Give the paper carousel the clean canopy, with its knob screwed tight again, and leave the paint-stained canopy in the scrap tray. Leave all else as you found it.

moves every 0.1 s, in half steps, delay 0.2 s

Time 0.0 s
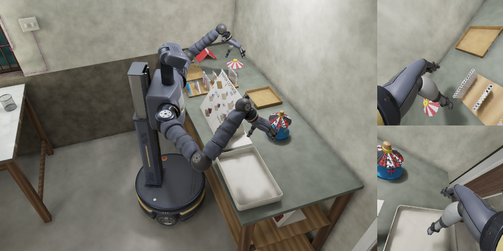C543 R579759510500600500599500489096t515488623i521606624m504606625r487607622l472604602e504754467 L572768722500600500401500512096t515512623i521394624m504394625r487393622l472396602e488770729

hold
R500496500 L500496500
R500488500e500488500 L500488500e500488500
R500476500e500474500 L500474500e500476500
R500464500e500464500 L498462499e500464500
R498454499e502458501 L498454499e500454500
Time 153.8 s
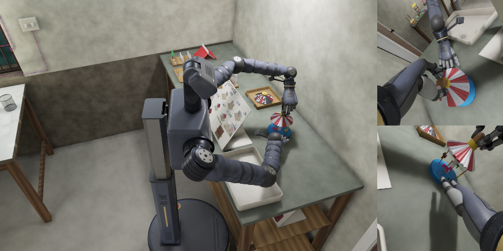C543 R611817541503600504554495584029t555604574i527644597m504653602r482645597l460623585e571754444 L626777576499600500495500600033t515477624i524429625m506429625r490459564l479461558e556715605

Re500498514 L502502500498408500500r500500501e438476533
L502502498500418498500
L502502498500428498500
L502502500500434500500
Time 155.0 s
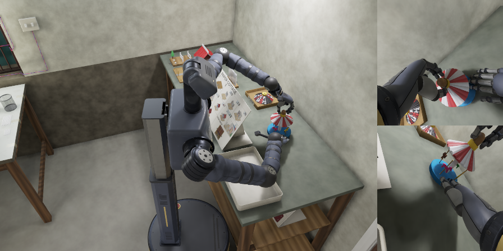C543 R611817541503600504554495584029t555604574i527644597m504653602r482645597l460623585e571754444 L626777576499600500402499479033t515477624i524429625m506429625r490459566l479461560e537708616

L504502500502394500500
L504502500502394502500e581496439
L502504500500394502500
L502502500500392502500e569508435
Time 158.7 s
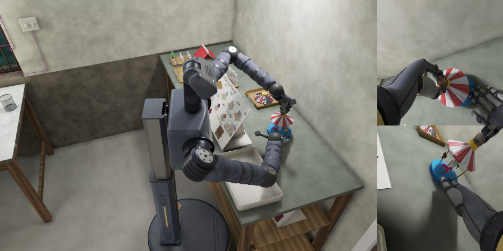C543 R611817541503600504554495584029t555604574i527644597m504653602r482645597l460623585e571754444 L626777576500600500417500445017t516469624i524438625m506437625r490458556l478459551e548702609

L502504504498582500500
Rm501487513 L502504504498572502500
L502504504498566502500
L502504504498564500500
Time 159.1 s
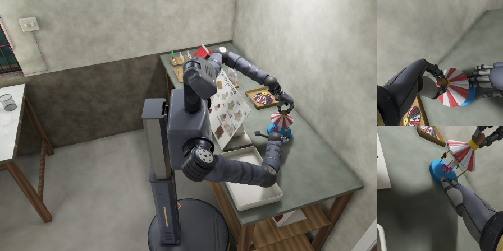C543 R611817541503600504554495584029t555604574i527644597m504653602r482645597l460623585e571754444 L626777576500600500400500506017t516469624i524438625m506436625r490458556l478458551e536707617

L502504502500564500500
L504504502500564500500e510528498
Re498498512 L504504502500566500500e518540494
Rm500486514e498498510 L502504502498576500500e530544486
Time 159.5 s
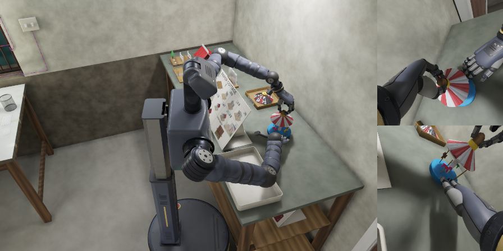C543 R611817540503600504554495584029t555604574i527644597m505654602r482645597l460623585e571754444 L626777576500600500414500551017t516470624i524438625m506437625r490458556l478458551e534708618

L502504502500590500500
Rm500487513 L504504502500598500500
Rm500485514 L504504502500602500500
L504504502500606500500
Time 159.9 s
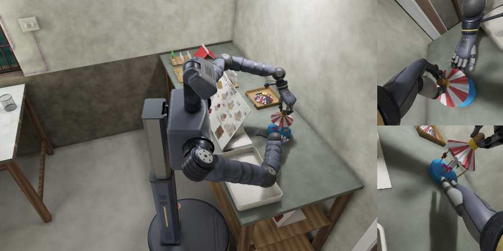C543 R611817540503600504554495584029t555604574i527644597m504654602r482645597l460623585e571754444 L626777576500600500457500590017t516469624i524438625m506437625r490458556l478458551e541716615

Rm500486513 L504504502500606500500e595504421
Rm500487512 L504504500502606502500
L504502500504606500500e585492405
L504502500502606500500t499484495r500499499
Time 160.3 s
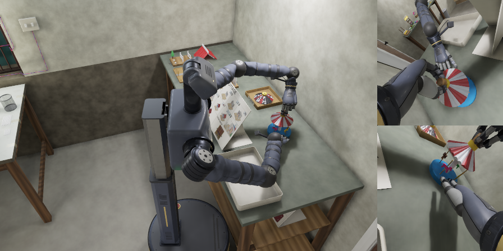C543 R611817541503600504554494584029t555604574i527644597m504653602r482645597l460623585e571754444 L626777576501600498531501595017t516469624i524438625m506437625r490458556l478458551e559719602

L504502502502606500500
L504502500504592500500e539490436
L504502500504572500500e522480460
L504502502504546500500
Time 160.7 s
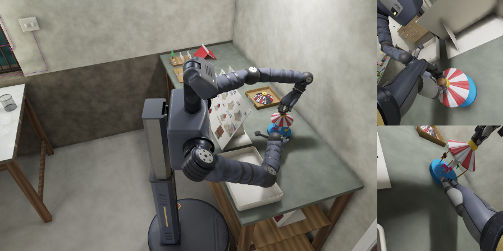C543 R611817541503600504554495584029t555604574i527644597m504653602r482645597l460623585e571754444 L626777576500600498588501547017t516470624i524438625m506437625r490457556l478458551e573719583

hold
L504502502502506500500
Rm501487512 L504502502
hold
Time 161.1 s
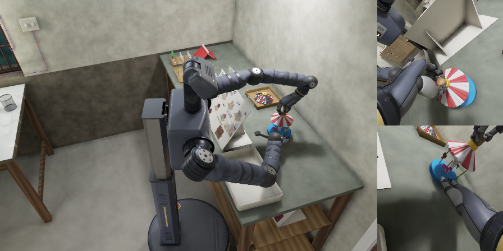C543 R611817541503600504554495584029t555604574i527644597m504653602r482645597l460623585e571754444 L626777576500600499598501521017t516470624i524438625m506437625r490457556l478458551e576716578

Lt499485495i498509497
Lt500493498i499504499m500503499
L504502502502498500500t501500500i500499500m500499500
L504502502500496500500t500501500i500498500m500498500
L504500500500496500500t500503500i500497500m500497500
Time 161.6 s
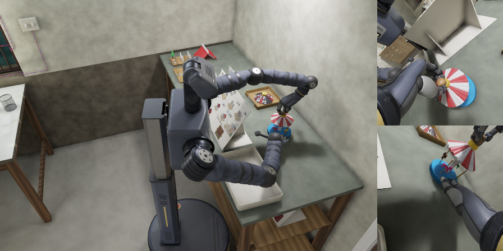C543 R611817540503600504554495584029t555604574i527644597m504653602r482645597l460623585e571754444 L626777576500600499598500521018t516470624i524438625m506437625r490457556l478458551e577716577

L504500500500484500500t500504500i500497500m500497500
L504502502500464500500t500505500i500493500m500495500r500502502l500501502
L502504504500438500500t499504500i500494499r500501503l500501503e486502528
L502504504500414500500r500502507l501503504
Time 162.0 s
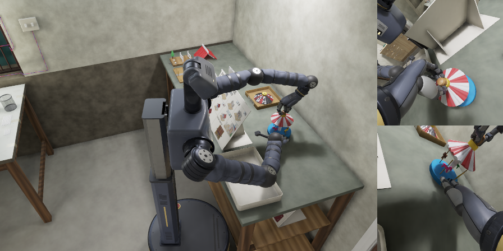C543 R611817540503600504554495584029t555604574i527644597m504653602r482645597l460623585e571754444 L627777576500600500596500527025t516473624i524434626m506433625r490457556l478458551e577716577

Rm500487513 L502500502500398500500i500499500l501501505
L500500502500394500500e431492597
L500500502500394500500i500501500r500500502l500499503
L500502502498394500500r500500502l500500502e411486593
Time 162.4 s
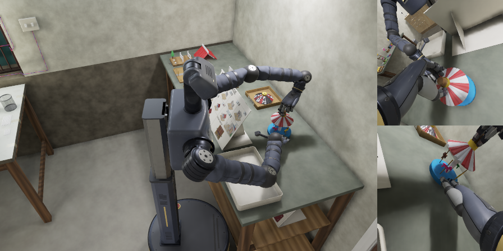C543 R612817540503600504554495584029t555604574i527644597m505654602r482645597l460623585e571754444 L627777576500600500566500575033t515477624i524428625m506429625r490460562l478461556e571717588

L500502500498392498500r500500502
L500502500498392498500r500500502
L500500500498400498500l501500501e415484555
L502500500500410498500
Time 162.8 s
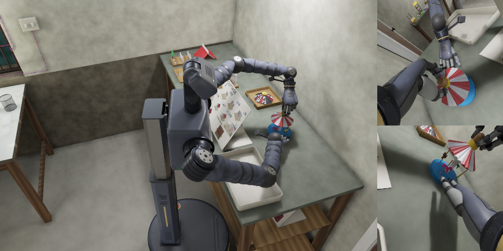C543 R611817540503600504554495584029t555604574i527644597m504654602r482645597l460623585e571754444 L627777576499600501493499600033t515477624i524429625m506429625r490460565l478461559e553714607

Re500496514 L502502500500418500500e450472525
L502504500500426500500
L502502500500432500500
L502502498500434500500
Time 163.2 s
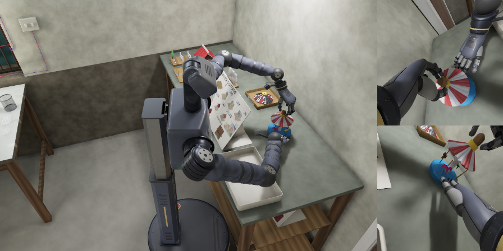C543 R611817540503600504554495584029t555604574i527644597m504653602r482645597l460623585e571754444 L626777576500600501432499573033t515477624i524429625m506429625r490460566l479461560e539710616

L502502500498434500500e490498504
L502502500498434500500e494514504
Rm501486513 L502502502500434500500
L504500502502428500500
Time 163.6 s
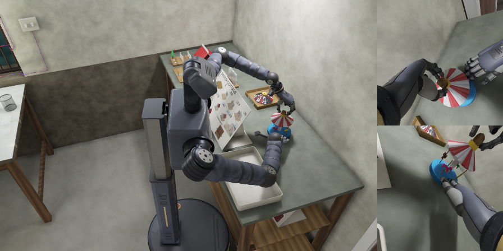C543 R611817540503600504554495584029t555604574i527644597m504654602r482645597l460623585e571754444 L626777576500600500405500532033t515477624i524429625m506429625r490460566l479461560e535707617

L506500500500418500500
Rm501487512 L506502500500412500500
L504502500500404500500e562490465
L504502500502396500500
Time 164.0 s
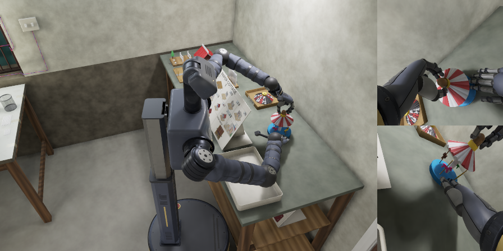C543 R611817540503600504554495584029t555604574i527644597m504653602r482645597l460623585e571754444 L626777576500600500402500479033t515477624i524429625m506429625r490460566l479461560e538709616

L504500502502392500500
L504502500500392502500e579496437
L504504500500394502500
L502502500500394502500
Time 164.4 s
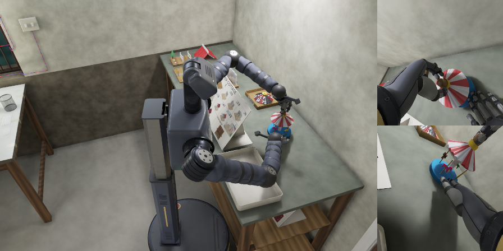C543 R611817540503600504554495584029t555604574i527644597m504653602r482645597l460623585e571754444 L627777576501600500442500419033t515477624i524429625m506429625r490460566l479461560e552708607

L502502500500394502500
L502504502500394504500e555504433
L500504502500394502500e549484433
L504500500500398500500e537486440
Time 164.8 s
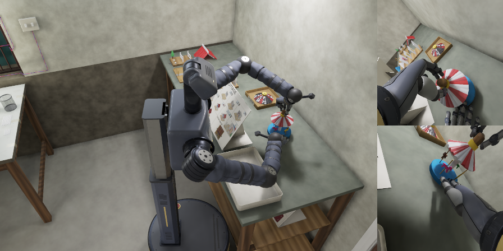C543 R611817540503600504554495584029t555604574i527644597m505653602r482645597l460623585e571754444 L627777576501600500516500401033t515477624i524429625m506429625r490460566l479461560e566710594

L504500500500418500500e525494454
L502500502500444500500
Rm500487513 L502500504500472500500
L502502502
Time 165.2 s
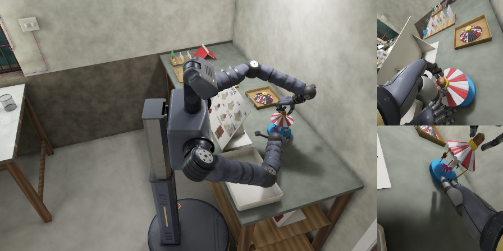C543 R612817540503600504554495584029t555604574i527644597m505653602r482645597l460623585e571754444 L627777576500600500577500436033t515477624i524429625m506429625r490460566l479461560e574708582

hold
L502502500500500500500
hold
hold
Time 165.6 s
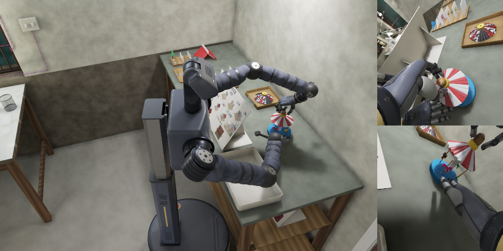C543 R611817540503600504554495584029t555604574i527644597m504654602r482645597l460623585e571754444 L627777576500600500585500447033t515477624i524429625m506429625r490460566l479461560e575709580

Rm500486513 Lt500496500i500504500m500505500
L502504502500502500500
L502504502500504500500t500496500i500504500m500505500
L502502500500504502500t500497500i500504500m500505500
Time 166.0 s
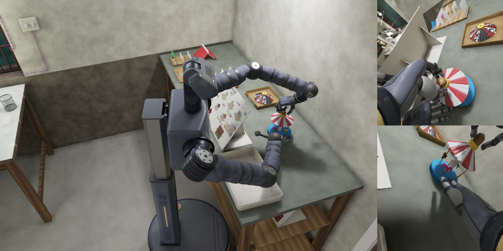C543 R611817540503600504554495584029t555604574i527644597m504653602r482645597l460623585e571754444 L627777576500600500585500447029t515475624i524431625m506432625r490460566l479461560e575709580

L502502500500504502500t500497500i500504500m500499500
L502504500500504500500t500497500i500504500
Lt500499500i499499500
Rm501487513 L502502502498506500500t500497499i499501499m500504499
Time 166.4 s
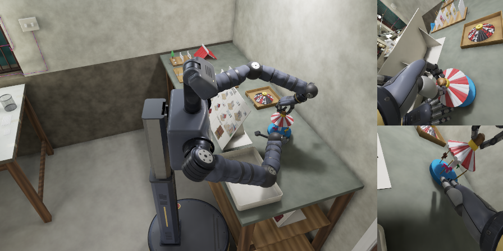C543 R611817540503600504554495584029t555604574i527644597m504653602r482645597l460623585e571754444 L627777576500600500583500444022t515472624i524436625m506434625r490460566l479461560e575709580

L502502502498522500500t500493498i499503499m500506499r500500497l500500497
L502502500500544500500t500497499i500502499m500504499e492482514
L504502500500570500500t500496499i500502500m500504499r500500497
L502502502500590500500t499495499i500503500r500500497l501500498e476468536
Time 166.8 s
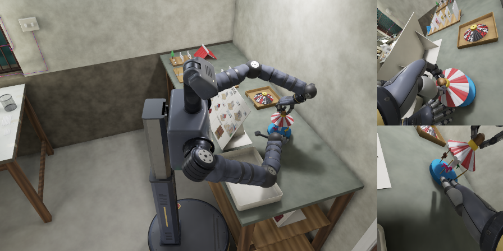C543 R611817540503600504554495584029t555604574i527644597m504654602r482645597l460623585e571754444 L627777576500600499576500435021t516471624i524436625m506434625r490460564l479461558e574708582

L502502500500598500500t499494499m500504499l501499498
Rm501487513 L502504500500600500500m500505499r500500497l501499498
L502504502500600500500t498493499i499504499r500500497l500500498e451478555
Rm501487512 L500504502498600500500t497492498i499505499l500500498e443494563
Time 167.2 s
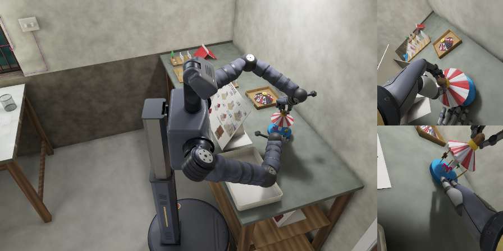C543 R611817540503600504554495584030t555604574i527644597m504654602r482645597l460623585e571754444 L627777576500600500520500402019t517470624i524436625m506436625r490460561l479460555e569702589

Rm501486513 L500506500498600500500t497491497m500505498r500499498l500500498
Rm500487512 L502506502500600500500t497491497i499505498r500499498l500499498
Rm500486513 L500506502500602500500
L500506502498600500500r500499499l500499499e419530561
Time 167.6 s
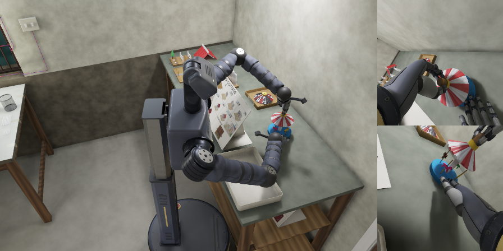C543 R612817540503600504554495584029t555604574i527644597m505654602r482645597l460623585e571754444 L627777576500600500448500415019t516470624i524436625m506436625r490460558l479460553e557700602

L500506502498598500500
L500506502500596500500
L502506502500586500500r499499499
L502506502498574502500
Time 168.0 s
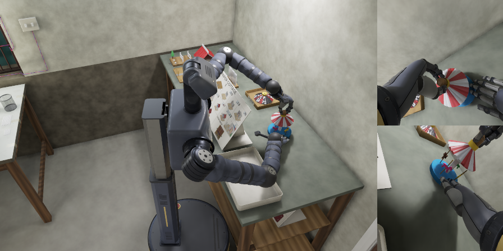C543 R611817541503600504554495584029t555604574i527644597m504653602r482645597l460623585e571754444 L626777576500600500404500472018t516470624i523436625m506436625r490459557l478459551e542705614

L502506504498568502500
L502506504498564502500
L502506504498562502500
L504506502498562502500e510526498
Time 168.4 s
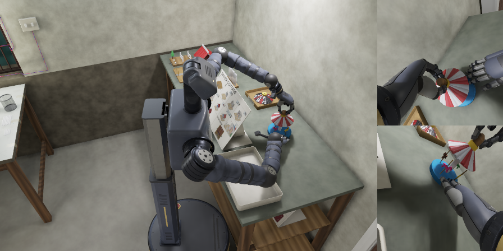C543 R611817540503600504554495584029t555604574i527644597m504653602r482645597l460623585e571754444 L626777576500600501404500527019t516470624i523437625m506436625r490458556l478459551e535707617

L504506502498560500500
L502506502498556500500
L502506502498538500500
L504506500498516502500t497490497i500504499r500499500
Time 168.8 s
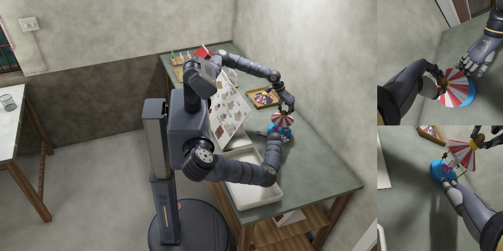C543 R611817540503600504554495584029t555604574i527644597m504653602r482645597l460623585e571754444 L626777576501600500424500565019t516470624i523437625m506437625r490458556l478459551e536711617

hold
Rm501487513 L502506500500500502500
hold
hold
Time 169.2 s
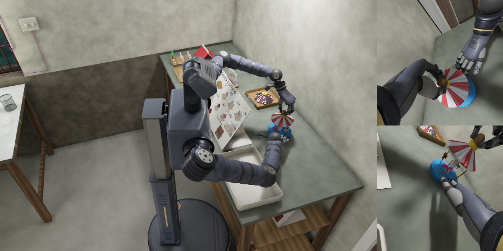C543 R611817540503600504554495584029t555604574i527644597m504653602r482645597l460623585e571754444 L626777576501600499433501574019t515470624i524437625m506437625r490457556l478458551e538712616

L504506502500508502500
L504506502500520502500
Rm501486513 L504506502500534502500
L502506502500548502500
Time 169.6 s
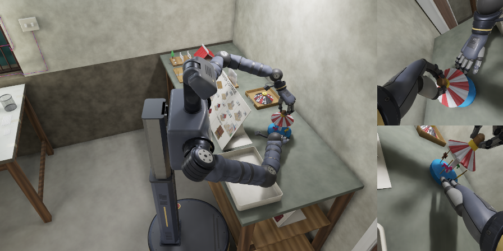C543 R611817540503600504554495584029t555604574i527644597m504654602r482645597l460623585e571754444 L626777576501600500436501577019t515470624i524437625m506436625r490457556l478458551e538713616

L502506502500548502500
L504506502500538502500
L504506502500522502500
hold
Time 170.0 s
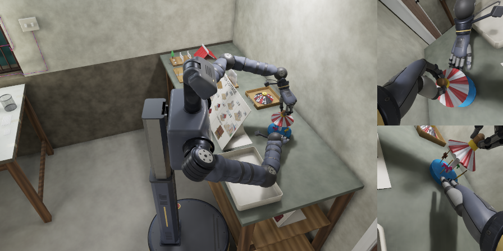C543 R611817540503600504554495584029t555604574i527644597m504653602r482645597l460623585e571754444 L626777576501600500462501593018t515470624i524437625m506436625r490457556l478458551e544715613

hold
L502506502500512502500
L502506502500526502500
L504506502500540502500
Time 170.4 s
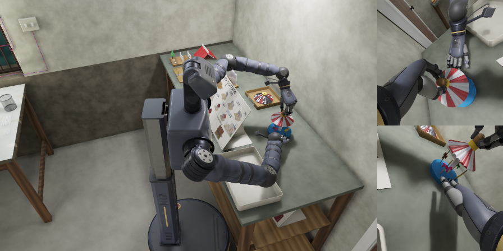C543 R611817540503600504554495584029t555604574i527644597m504653602r482645597l460623585e571754444 L626777576501600500469501595019t515470624i524437625m506436625r490457556l478458551e546715612

L504506502500548504500e548502465
L504504502500544504500
L504504502502534502500
L502506502502518502500
